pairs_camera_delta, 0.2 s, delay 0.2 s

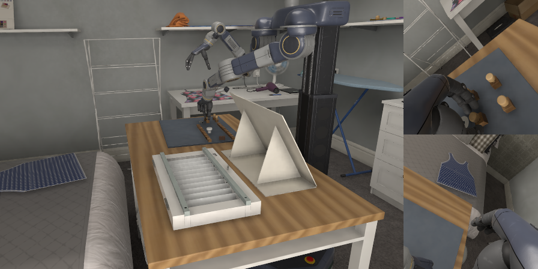R -17 -373 1656, 2 95 31, -100 5 -8, 96, tips 15 -12 123, 21 106 124, 4 106 125, -13 107 122, -28 104 102. L 35 -104 1738, 2 95 31, 28 29 -91, 24, tips 15 -27 125, 24 -66 125, 7 -66 126, -10 -40 66, -22 -39 59. Base. Camera 490, -2 -95 -31

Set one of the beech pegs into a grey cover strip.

R: position x=+0 y=+0 z=+0 rotation rx=+0.1 ry=+0.0 rz=+0.0 | L: position x=+0 y=+0 z=-1 grip=-11 thumb thumb_x=+0 thumb_y=-6 thumb_z=+0 index index_x=+0 index_y=+5 index_z=+0 middle middle_x=+0 middle_y=+6 middle_z=+0 ring ring_x=+0 ring_y=+0 ring_z=+0 little little_x=+0 little_y=+0 little_z=+0 | base forward=+0 left=+0 turn_left=+0.0
